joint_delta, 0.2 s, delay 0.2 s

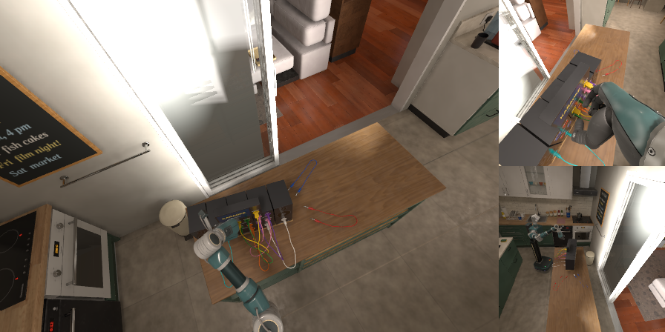R joints 113 31 -79 69 -111 98 -68, 692 -160 1273, 39 40 -83, 40 -88 -24, 14, tips 17 27 107, 17 68 108, 6 44 75, -10 40 66, -21 39 60. Torso joints 682. Base. Camera 384 -398 2213, 53 11 -84, -1 -99 -14

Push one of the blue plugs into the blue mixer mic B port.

R500500500500500500500501t500500500i500500499m500500499r500500500l500500500 B513411539
